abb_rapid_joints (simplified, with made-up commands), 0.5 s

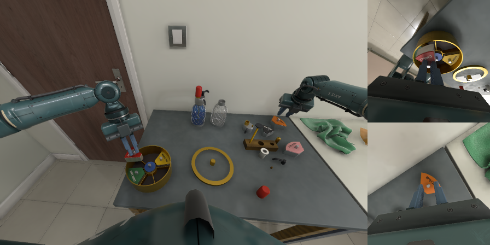R joints 91 41 -108 42 -84 58 -158, 666 -463 798, 35 -12 -93, -32 -95 0, 26. L joints 80 57 -82 110 106 -91 90, 367 205 827, -30 -22 -93, 59 -81 0, 10. Torso joints 271. Base. Camera 113 6 1205, 74 6 -67, 8 -100 0
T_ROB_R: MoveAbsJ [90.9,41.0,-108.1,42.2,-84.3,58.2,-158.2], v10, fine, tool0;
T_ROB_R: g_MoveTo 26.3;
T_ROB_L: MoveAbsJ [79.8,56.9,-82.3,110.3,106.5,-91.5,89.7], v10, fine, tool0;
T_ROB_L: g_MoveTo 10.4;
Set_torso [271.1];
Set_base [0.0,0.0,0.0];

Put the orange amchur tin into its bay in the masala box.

T_ROB_R: MoveAbsJ [87.3,39.9,-108.0,41.4,-84.6,54.9,-157.4], v80, fine, tool0;
T_ROB_L: MoveAbsJ [76.7,56.8,-83.5,109.8,103.5,-88.6,88.4], v60, fine, tool0;
T_ROB_L: g_MoveTo 0.3;
Set_base [-0.2,-0.1,0.0];
